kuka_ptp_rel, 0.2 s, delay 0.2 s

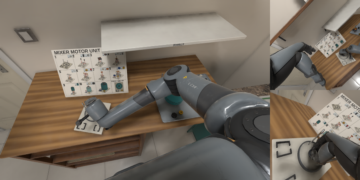R joints 60 25 -99 94 14 -62 99, 506 94 940, 5 2 -100, 97 24 5, 11, tips 16 33 123, 25 60 124, 6 60 124, -14 42 57. L joints 15 89 44 124 110 -103 25, 389 329 1487, 0 1 -100, -94 34 0, 96, tips 17 13 122, 29 -106 123, 6 -107 125, -18 -107 121. Torso joints 841. Base. Head -20 54. Camera 119 -24 1587, 56 -20 -80, -34 -94 0

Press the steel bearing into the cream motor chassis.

R: PTP_REL {A1 0.07, A2 -0.52, A3 0.13, A4 -0.98, A5 0.36, A6 0.43, A7 -0.32}
R: GRIP(0.4)
L: PTP_REL {A1 -0.03, A2 0.08, A3 -0.24, A4 -0.17, A5 -0.10, A6 0.17, A7 -0.17}
